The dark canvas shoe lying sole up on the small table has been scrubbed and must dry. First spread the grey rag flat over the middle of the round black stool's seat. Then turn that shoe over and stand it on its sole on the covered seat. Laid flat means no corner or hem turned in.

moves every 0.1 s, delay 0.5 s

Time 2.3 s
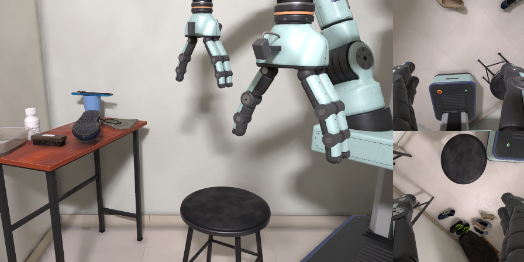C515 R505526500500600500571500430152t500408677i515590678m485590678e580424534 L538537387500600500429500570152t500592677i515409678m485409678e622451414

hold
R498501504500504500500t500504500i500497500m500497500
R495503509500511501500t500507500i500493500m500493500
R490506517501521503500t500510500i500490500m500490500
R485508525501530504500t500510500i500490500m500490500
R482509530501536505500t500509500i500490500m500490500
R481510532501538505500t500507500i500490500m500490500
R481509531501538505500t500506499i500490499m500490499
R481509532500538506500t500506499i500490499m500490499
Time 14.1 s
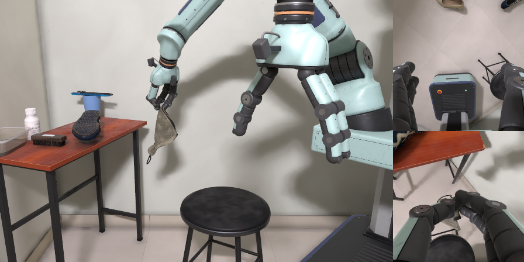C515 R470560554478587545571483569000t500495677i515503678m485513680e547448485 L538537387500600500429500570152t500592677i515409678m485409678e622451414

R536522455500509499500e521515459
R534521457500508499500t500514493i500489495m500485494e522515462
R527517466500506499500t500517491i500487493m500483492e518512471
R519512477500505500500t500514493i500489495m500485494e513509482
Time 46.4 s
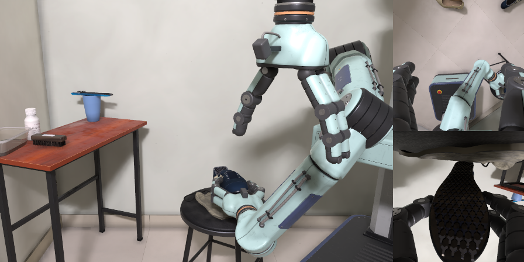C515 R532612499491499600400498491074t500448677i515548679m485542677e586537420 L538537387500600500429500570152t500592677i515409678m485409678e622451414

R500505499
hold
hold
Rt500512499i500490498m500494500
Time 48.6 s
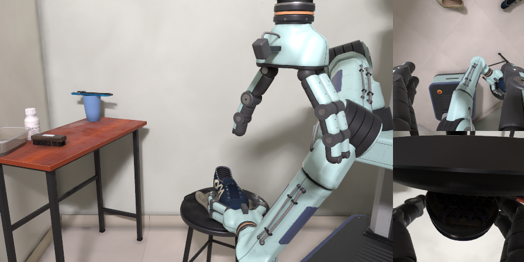C515 R532621496490500600400498490110t500432677i515565678m485565678e581543423 L538537387500600500429500570152t500592677i515409678m485409678e621451414

R501466480493500500500
R502461479494500500500
R502459478494500500500
R502460478495501499500
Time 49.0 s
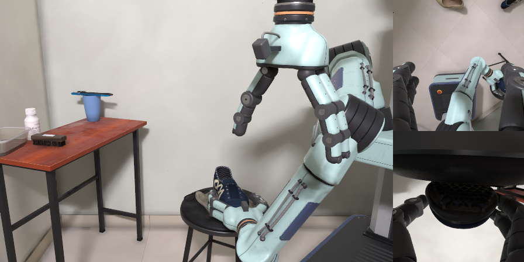C515 R532618494490502600400499490108t500434677i515565678m485565678e582539421 L538537387500600500429500570152t500592677i515409678m485409678e621451414

R502461478495501499500
R502468482496500500500
R501477488497500500500
R501487493
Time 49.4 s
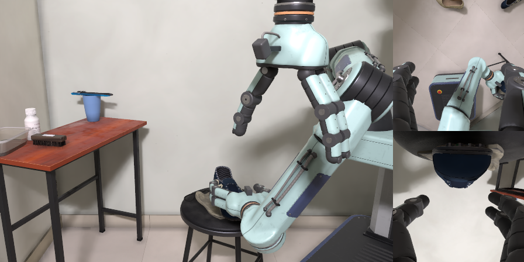C515 R533604485490513599401499490108t500434677i515565678m485565678e586516417 L538537387500600500429500570152t500592677i515409678m485409678e621451414

hold
hold
hold
hold
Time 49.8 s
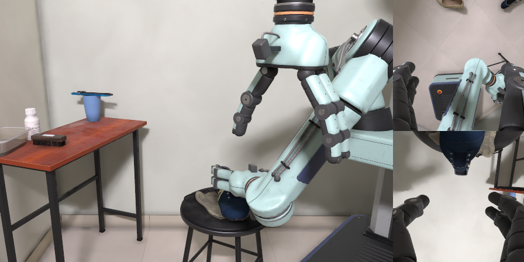C515 R534590477490520598400499490108t500434677i515565678m485565678e589502417 L538537387500600500429500570152t500592677i515409678m485409678e621451414

hold
hold
R499501500
hold
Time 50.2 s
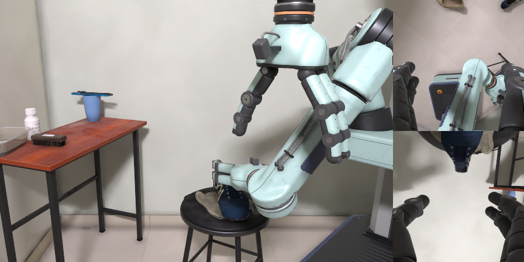C515 R534587476490521597400499491108t500434677i515565678m485565678e590499418 L538537387500600500429500570152t500592677i515409678m485409678e621451414

hold
hold
hold
hold
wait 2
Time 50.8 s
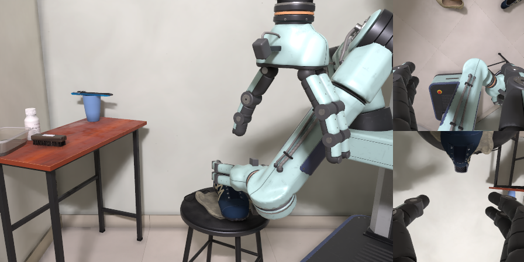C515 R534587476491520597400499491108t500434677i515565678m485565678e590500418 L538537387500600500429500570152t500592677i515409678m485409678e622451414

hold
hold
hold
hold
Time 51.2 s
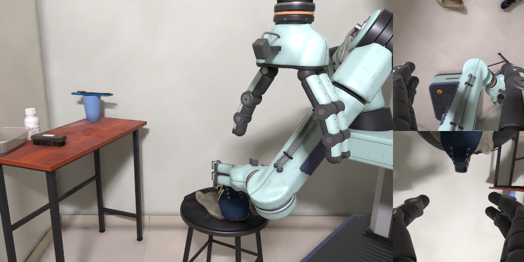C515 R534587476491520597400499491108t500434677i515565678m485565678e590500418 L538537387500600500429500570152t500592677i515409678m485409678e622451414

hold
hold
hold
hold
